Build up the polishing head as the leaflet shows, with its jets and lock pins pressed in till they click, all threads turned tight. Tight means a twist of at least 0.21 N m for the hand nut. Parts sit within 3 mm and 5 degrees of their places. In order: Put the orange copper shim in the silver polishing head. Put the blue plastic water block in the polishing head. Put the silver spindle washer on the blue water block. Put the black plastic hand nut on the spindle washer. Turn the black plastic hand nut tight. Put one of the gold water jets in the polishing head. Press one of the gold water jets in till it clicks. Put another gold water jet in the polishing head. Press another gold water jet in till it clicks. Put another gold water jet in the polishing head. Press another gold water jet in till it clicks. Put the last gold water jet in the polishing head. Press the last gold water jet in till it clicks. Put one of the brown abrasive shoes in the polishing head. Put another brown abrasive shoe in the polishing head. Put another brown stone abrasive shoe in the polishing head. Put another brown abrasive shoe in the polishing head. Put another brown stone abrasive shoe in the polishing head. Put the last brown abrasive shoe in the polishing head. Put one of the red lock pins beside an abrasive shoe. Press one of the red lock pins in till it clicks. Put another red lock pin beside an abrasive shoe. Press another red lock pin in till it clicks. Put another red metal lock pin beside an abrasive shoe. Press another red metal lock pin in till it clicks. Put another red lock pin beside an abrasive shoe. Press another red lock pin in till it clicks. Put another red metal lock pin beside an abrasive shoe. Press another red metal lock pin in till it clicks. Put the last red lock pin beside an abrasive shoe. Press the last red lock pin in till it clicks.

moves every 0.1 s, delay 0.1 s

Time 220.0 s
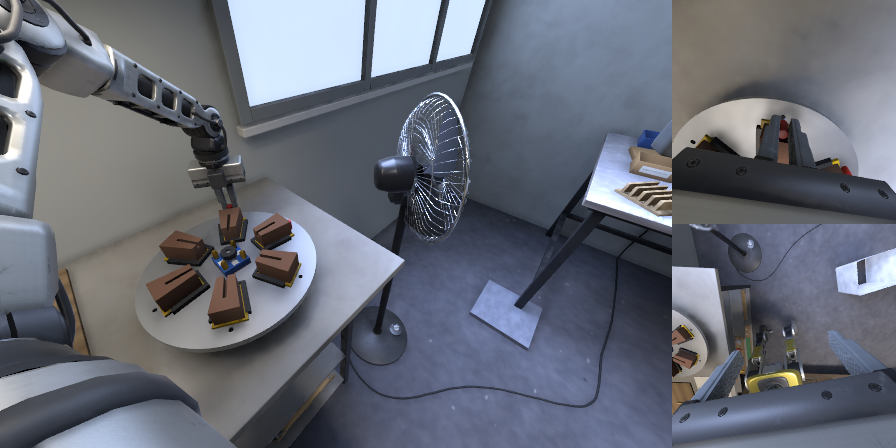C541 R579521284500600500588500453110e606479218 L439598376500600500596500528012e430504317 E528541

L500509499
L500509500
L500506500
hold
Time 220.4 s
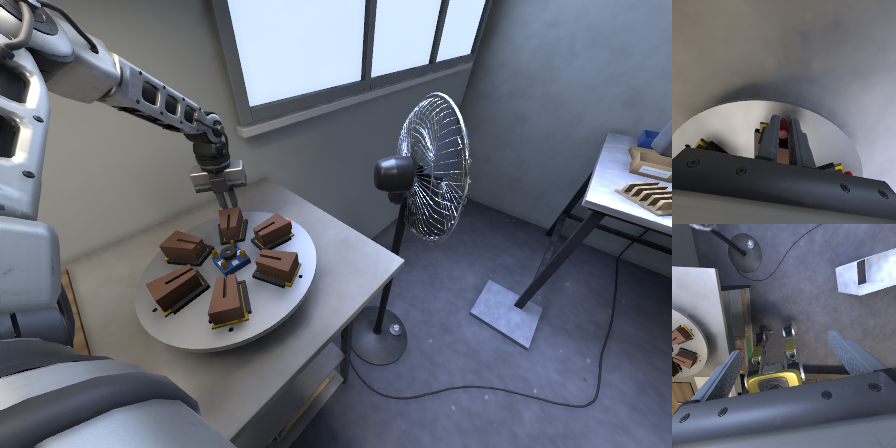C541 R579521284500600500588500453110e606479218 L439601376500600500596500528012e430505318 E528541

hold
L499506500
L499508500
hold
L500503499500500500510
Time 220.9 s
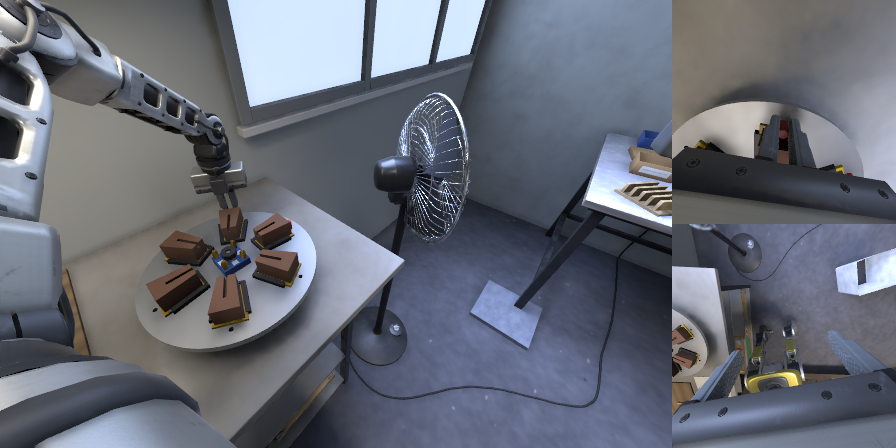C541 R579521284500600500588500453110e606479218 L439602377500600500596500528012e430506318 E528541

L500502499500500500509
hold
hold
L500498500
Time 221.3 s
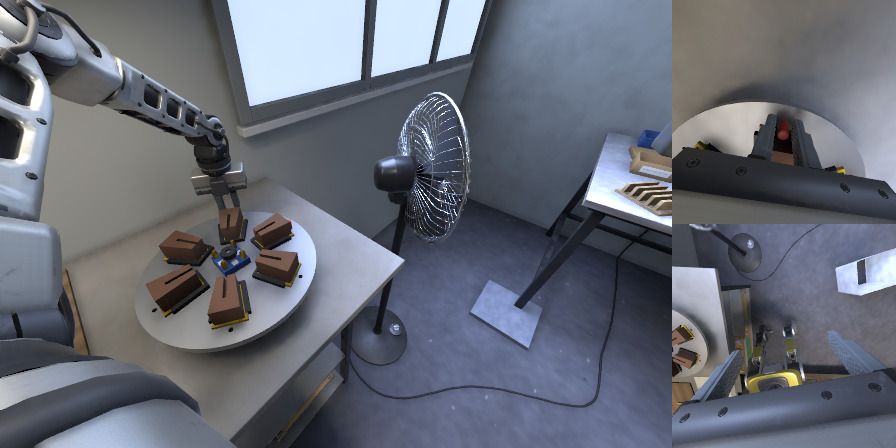C541 R579521284500600500588500453110e606479218 L439603376500600500596500528021e430506318 E528541

L500490501
L500482500
L500485500
L500494500
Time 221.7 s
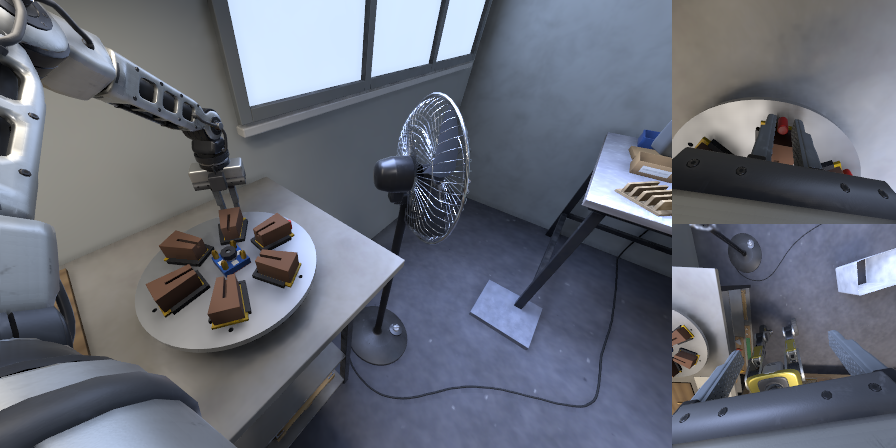C541 R579521284500600500588500453110e606479218 L439598376500600500596500528021e429503316 E528541

hold
hold
L500500499500500500479
hold
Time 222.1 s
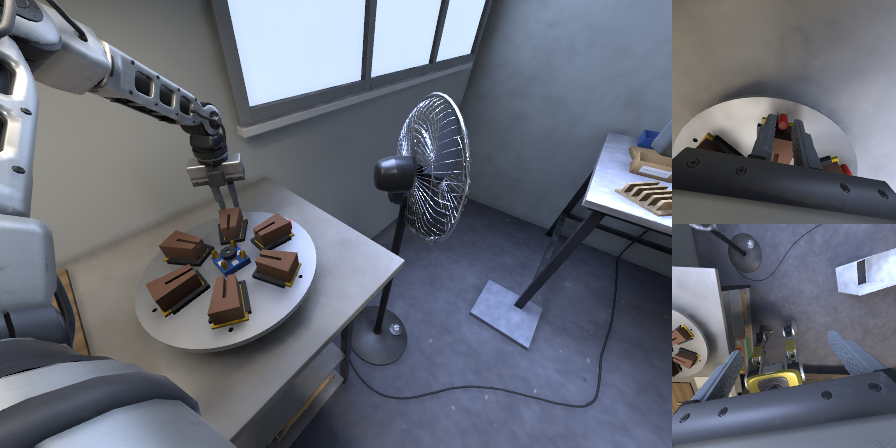C541 R579521284500600500588500453110e606479218 L439597376500600500596500528021e429503316 E528541

hold
hold
L500504500
L500510500
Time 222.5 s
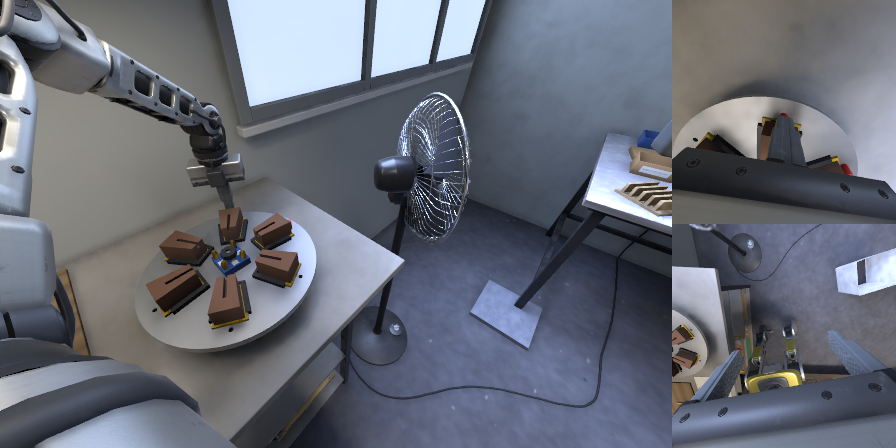C541 R579521284500600500588500453110e606479218 L439597376500600500596500528000e429503317 E528541

L500514501
L499518500
L499520500
L499517500
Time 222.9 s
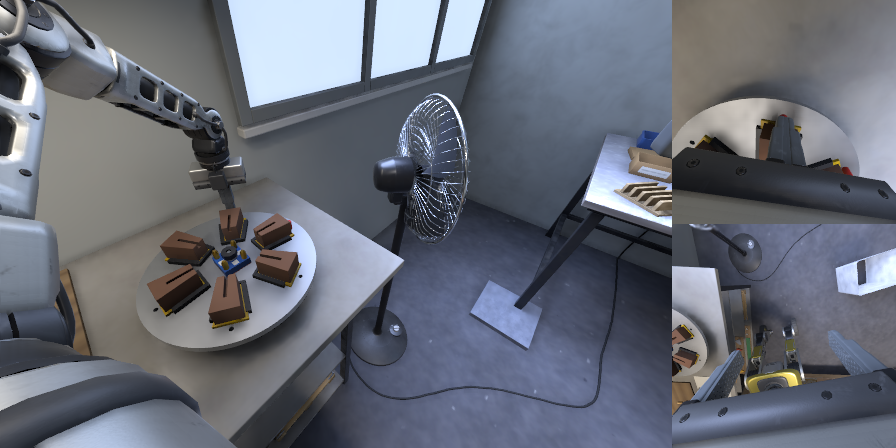C541 R579521284500600501588500453110e606479219 L439600377499600501596500528000e430505319 E528541

hold
hold
L499504500
L498489498
L494466491
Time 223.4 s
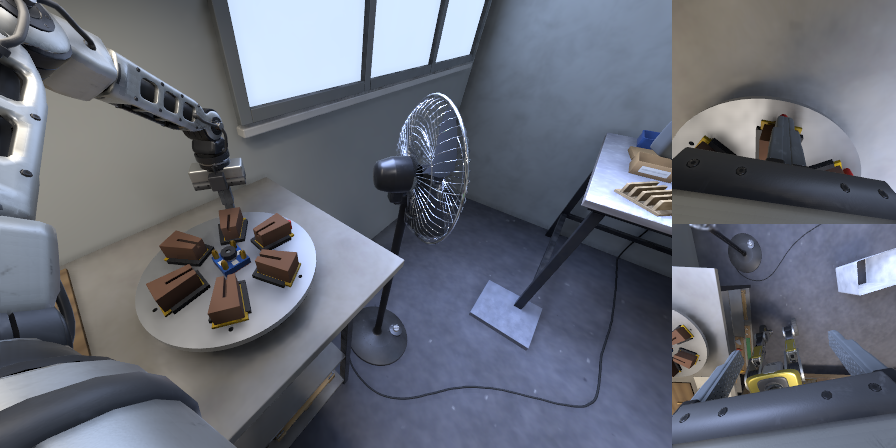C541 R579521284500600500588500453110e606479218 L439599376500600500596501528000e430504317 E528541

L487449479501500500510
L475460463500502500507
L465481450499504500500e469474454
L461498443499504500500e471480453
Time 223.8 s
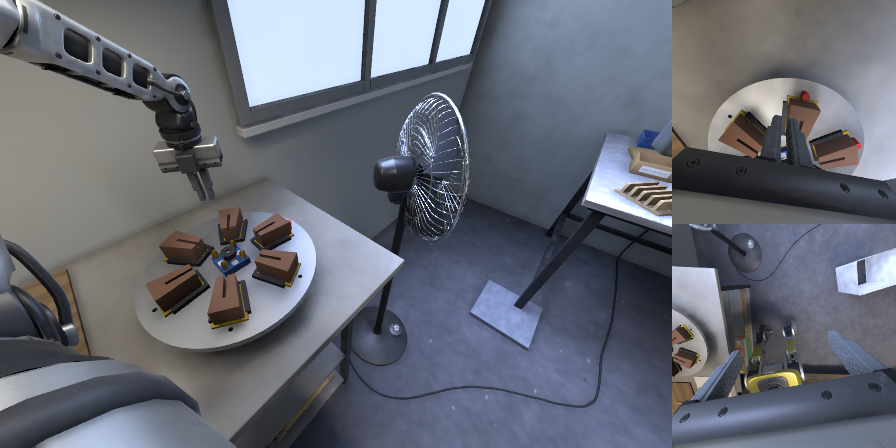C541 R579521284500600500588500453110e606479218 L431583364500600501597500526004e422493306 E528541

L460506441500504500506e475484454
L460509441499504500500
L460509441499504500504
L460509441499504500500
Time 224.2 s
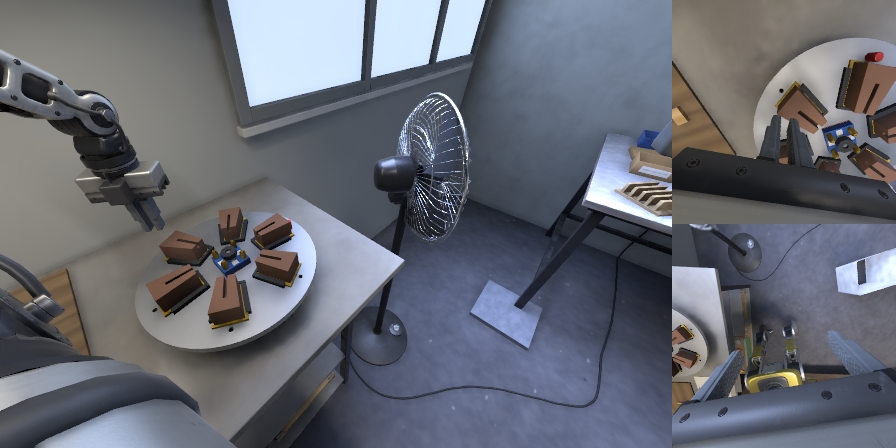C541 R579521284500600500588500453110e606479218 L414585339500600500598500520012e411485285 E528541

L460508441499504501500
L459508442500503501500
L459508442500503500505
L460509441499504500500
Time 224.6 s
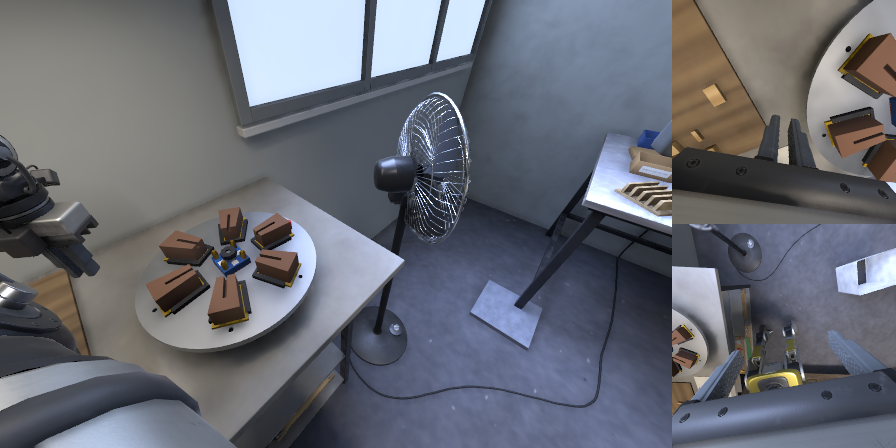C541 R579521284500600500588500453110e606479218 L396589313500600501599500515018e406482266 E528541

L461509442499504501503
L465508447499503500500e503497479
L467506453499503500500e511489504
L466506454500503501503e508492509
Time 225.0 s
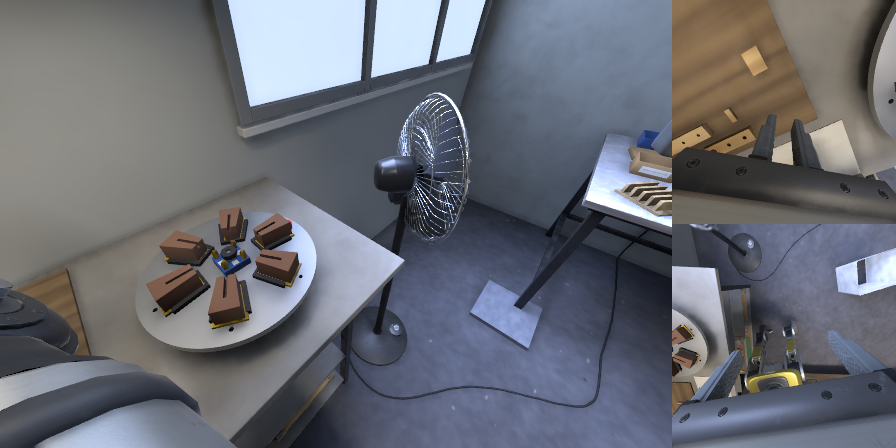C541 R579521284500600500588500453110e606479218 L379593287501600500600499510020e406481252 E528541

L463507449500504501500e499501496
L460508443500504501503e492510482
L460510442500504501500e488517475
L466514449499504500500e486520479
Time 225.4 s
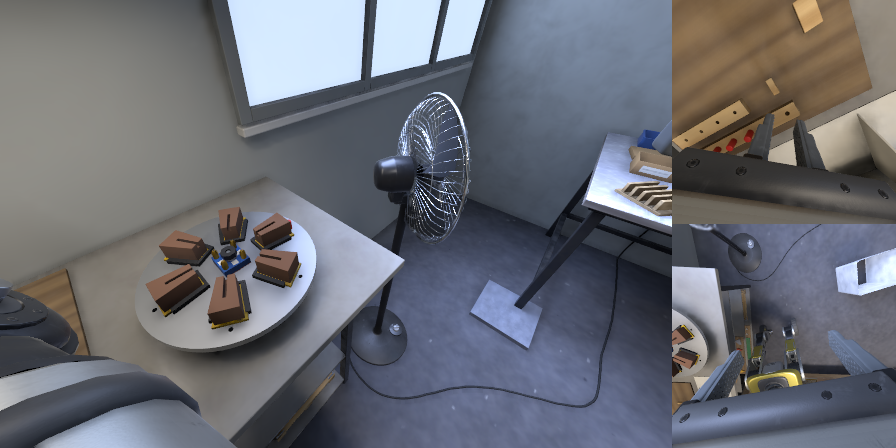C541 R579521284500600500588500453110e606479218 L364596266500600501600500505026e405483249 E528541

L475520463499503500500e485521490
L484519478e488517496
L493511491
hold
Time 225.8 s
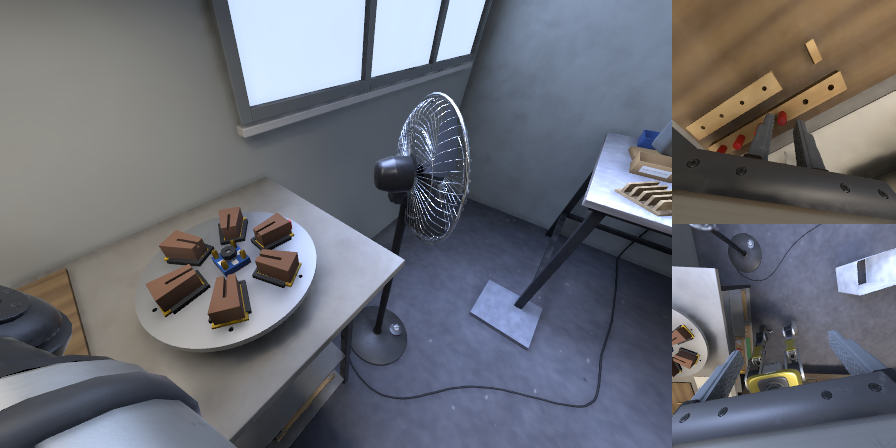C541 R579521284500600500588500453110e606479218 L355603252500600501600500502026e399492242 E528541

hold
hold
hold
L500509500
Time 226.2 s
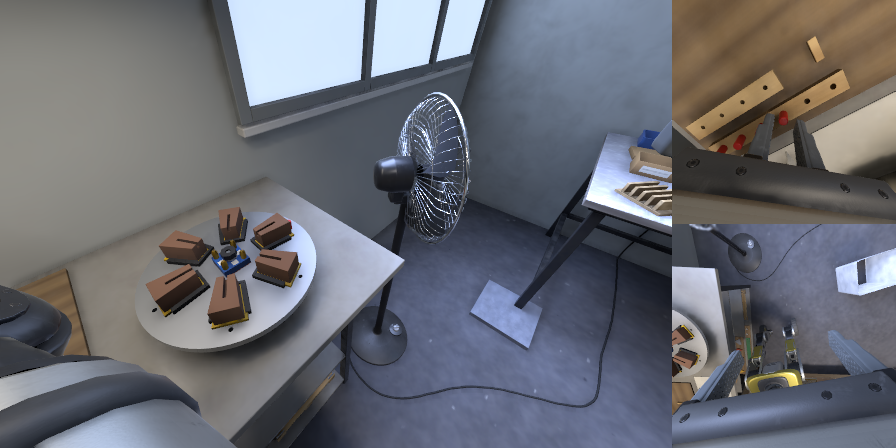C541 R579521284500600500588500453110e606479218 L355603252500600500600500502026e399492242 E528541

L500516500
L500518501
L500515501
L500509500
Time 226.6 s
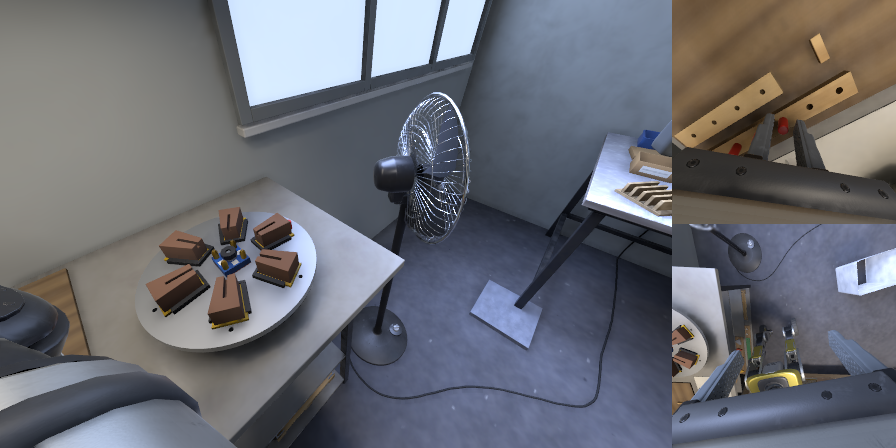C541 R579521284500600500588500453110e606479218 L355610252500600500600500502026e396496242 E528541

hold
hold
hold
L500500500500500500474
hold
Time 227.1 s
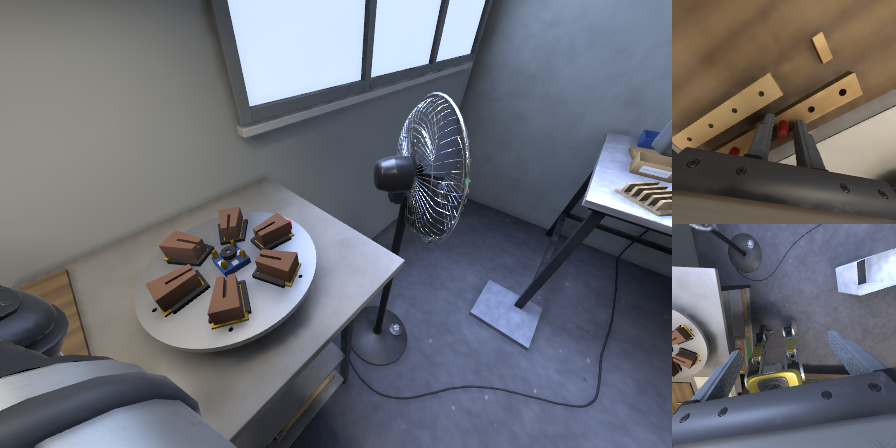C541 R579521284500600500588500453110e606479218 L355611252500600500600500502026e395497243 E528541

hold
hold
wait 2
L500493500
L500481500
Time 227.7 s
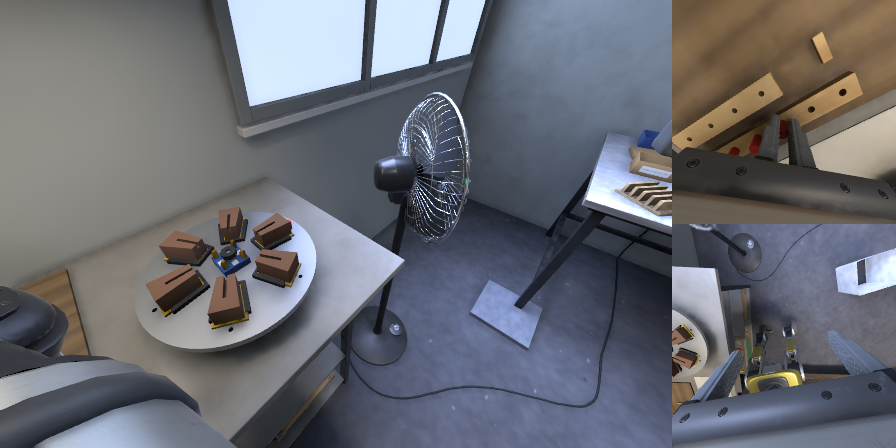C541 R579521284500600500588500453110e606479218 L355611252500600500600500502012e395497243 E528541

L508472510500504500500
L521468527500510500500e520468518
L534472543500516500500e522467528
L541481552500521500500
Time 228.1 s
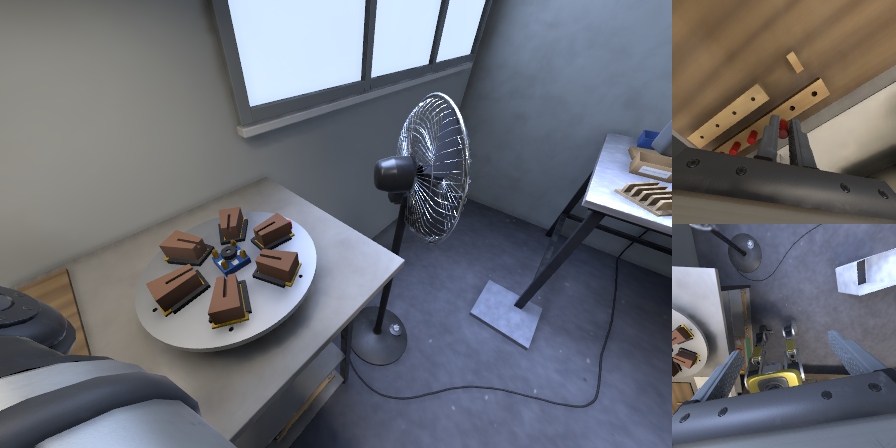C541 R579521284500600500588500453110e606479218 L361599260500600500600500492014e401488246 E528541

L543488554500523499500
L543491555500522499500
L538494548501519500500
L529496535501514500500
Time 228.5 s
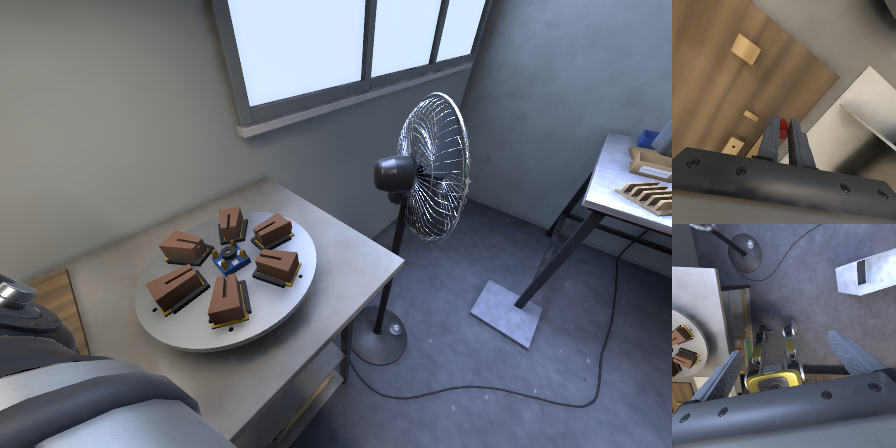C541 R579521284500600500588500453110e606479218 L379593283500600499592500460012e410478259 E528541

L522496525501511499500e515492527
L516497518500508499500e513494523
L508499511500504500500e504499506
hold
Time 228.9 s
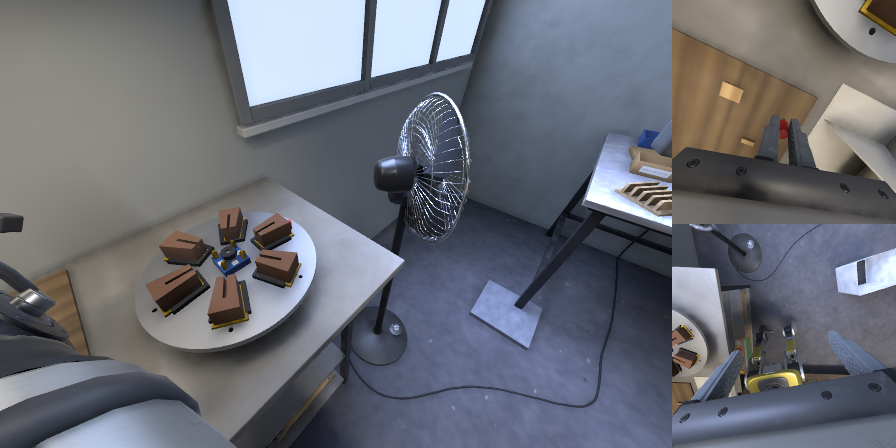C541 R579521284500600500588500453110e606479218 L388592294500600500584500446012e415475269 E528541

hold
hold
hold
L502508507500508500500
